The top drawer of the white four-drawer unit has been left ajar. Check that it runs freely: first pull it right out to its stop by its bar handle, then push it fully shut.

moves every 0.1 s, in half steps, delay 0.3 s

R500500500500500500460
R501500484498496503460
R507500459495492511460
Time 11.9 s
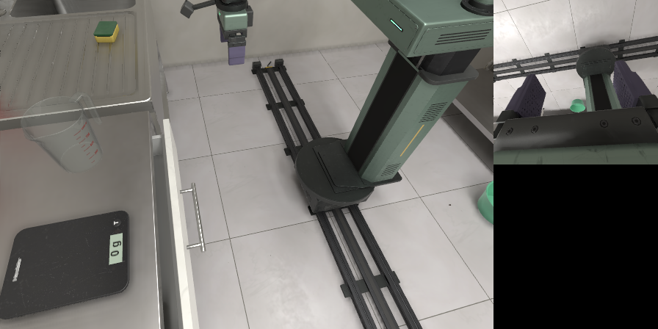C553 R494605418500600500476500597094e516556429

R514498432493486520500
R516496411490480525463
R517492399489478526500
R520490394488478528500
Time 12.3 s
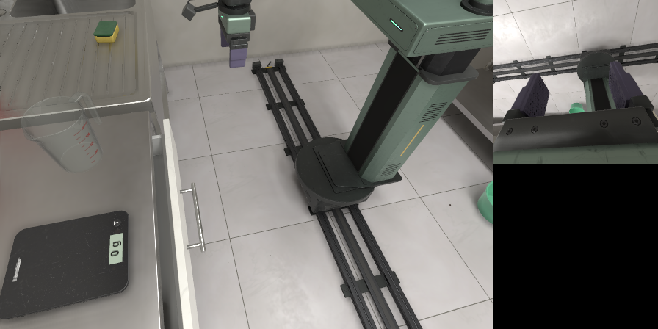C553 R495605412494600498472501596076e518556426

R520488409488482524500
R515490430490486518500
R508494457495490511500
R504496483497496505500
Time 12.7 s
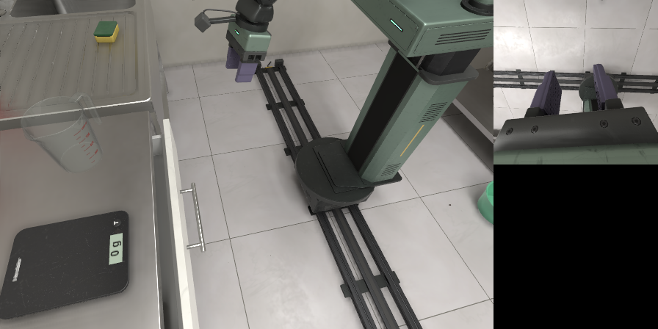C553 R499603390476596488457500590046e529556412

hold
R500500500
hold
hold
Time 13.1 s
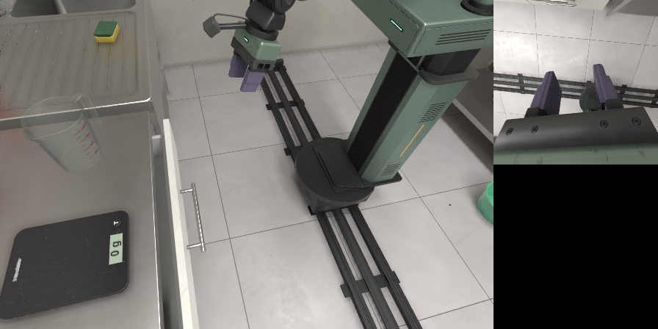C553 R500602382470594483452500588046e534556406

hold
R500504500
R500510500
R500516500e500516500
R500524500e500524500
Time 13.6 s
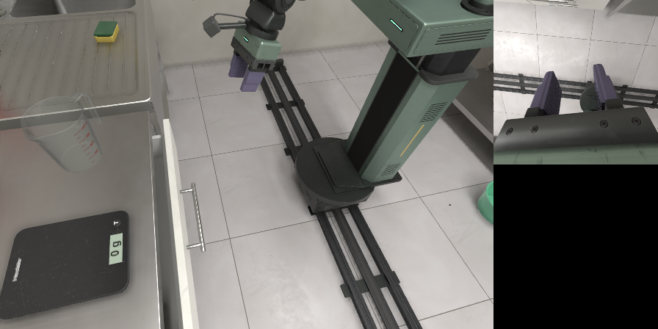C553 R500602382470594483452501588046e534556407

R500530500e500530500
R500536500e500536500
R500542500e498540499
R500548500e498544499
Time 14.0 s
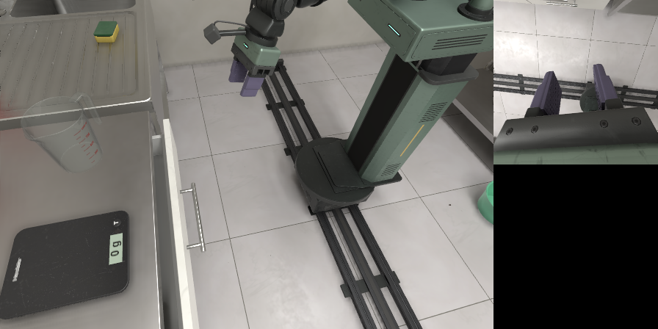C553 R500606382470594483452501588046e534559407

R498552499e497544498
R500556500e495544497
R500554500e498544499
R500554500e498544499
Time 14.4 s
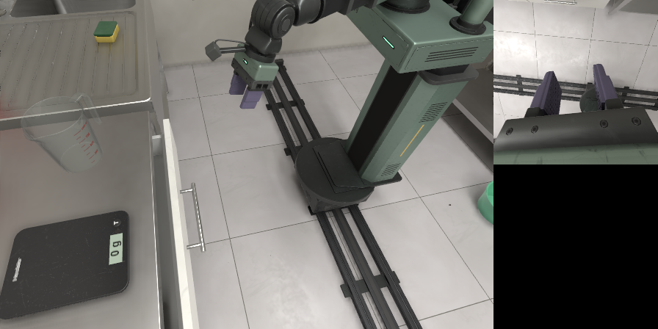C553 R500615382471594483452501588046e534568407

R500556500e498544499
R500554500e500544500
R500556500e498544499
R500556500e498544499
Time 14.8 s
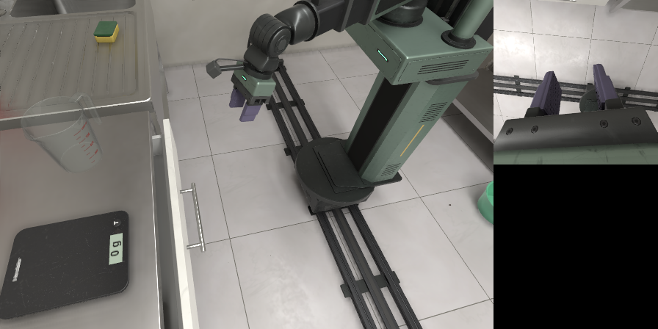C553 R500625382471594484452501588046e533578406

R500556500e498544499
R500556500e500544500
R500556500e500544500
R500554500e500544500
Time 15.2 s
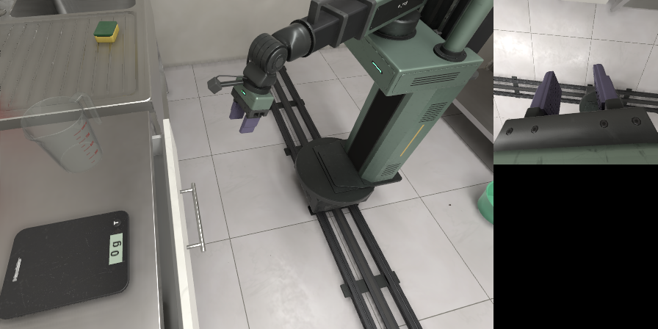C553 R500635382472594484452501588046e533588406

R500554500e500544500
R500556500e500544500
R500556500e498544499
R500556500e498544499
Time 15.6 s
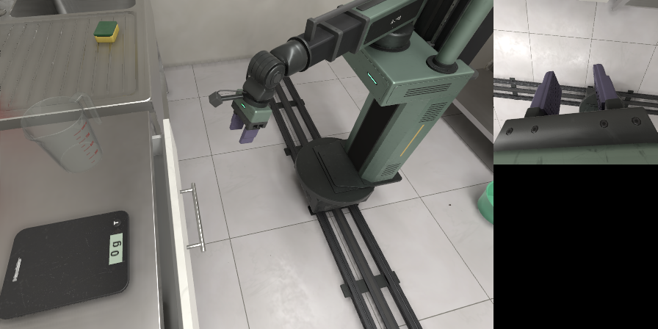C553 R500645382471594484452501588046e533598406

R500554500e500544500
R500554500e500544500
R500554500e500544500
R500554500e500544500
